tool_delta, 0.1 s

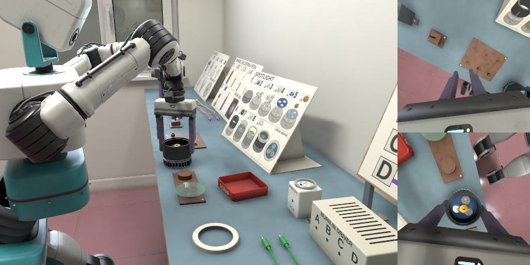R -82 407 1084, 0 100 0, -96 0 28, 95. L -134 331 1365, 0 100 0, 73 0 -68, 34. Base. Camera 1243, -1 31 95, 100 2 0

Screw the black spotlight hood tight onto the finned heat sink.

R500500505500500558488 L501500500 B500500500
